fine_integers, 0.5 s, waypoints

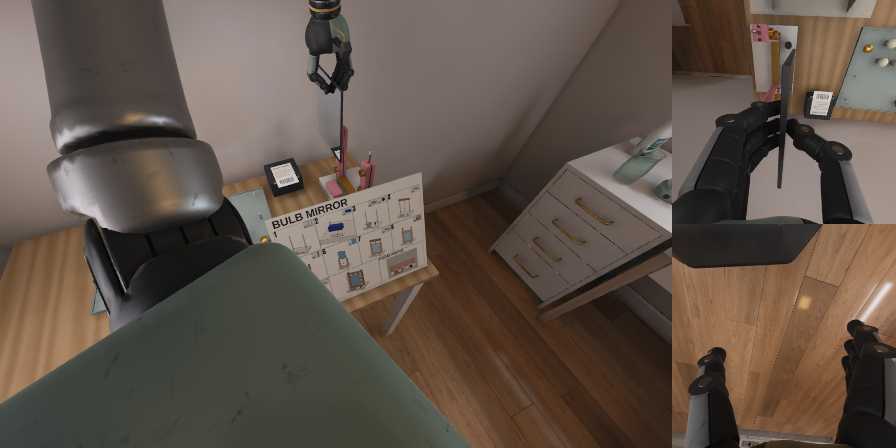R 92 -351 370, 0 -12 -99, 100 4 -1, 126, tips 0 -79 143, 23 77 145, 0 78 144, -23 78 145. L 518 549 1190, 12 6 -99, -93 35 -9, 0, tips 0 10 145, 23 -8 146, 0 -8 147, -23 -7 147. Base. Head 49 53. Camera 103 57 1486, 40 45 -80, 75 -66 0
9208,-35069,37049,21240,22011,-1339,12610,0,-7887,14336,2303,7703,14485,0,7759,14432,-2303,7794,14458,51790,54879,118976,-17226,24640,-248,0,0,964,14456,2303,-819,14585,0,-775,14652,-2303,-740,14680,0,0,0,8486,9206

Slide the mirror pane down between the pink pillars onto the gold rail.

9210,-35086,37039,21230,21998,-1329,12610,0,-7951,14259,2303,7692,14515,0,7767,14425,-2303,7788,14464,54827,52434,120028,-17651,24253,-345,0,0,-1745,12852,2303,624,13918,0,866,13877,-2303,1031,13788,-8,5,2,8474,9206
